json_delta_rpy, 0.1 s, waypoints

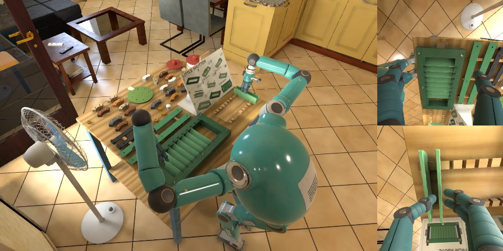R 350 -515 85, 1 1 -100, 10 99 1, 14, tips 0 -16 146, 12 15 147, -12 15 147. L 437 315 244, -2 -10 -99, 99 -11 -1, 126, tips 0 75 145, 12 -74 147, -12 -74 147. Base. Camera -60 744 1122, 39 -55 -74, -82 -57 0

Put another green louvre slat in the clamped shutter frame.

{"right": {"position": {"x": 0.8, "y": 0.6, "z": -3.0}, "thumb": {"thumb_x": 0.0, "thumb_y": 0.8, "thumb_z": 0.3}, "index": {"index_x": 0.0, "index_y": 0.1, "index_z": 0.0}, "middle": {"middle_x": 0.0, "middle_y": 0.1, "middle_z": 0.0}}, "left": {"position": {"x": -0.7, "y": 0.3, "z": -0.2}, "rotation": {"roll": 0.1, "pitch": 0.0, "yaw": -0.1}}, "base": {"forward": 0.1, "left": 0.0, "turn_left": 0.0}}
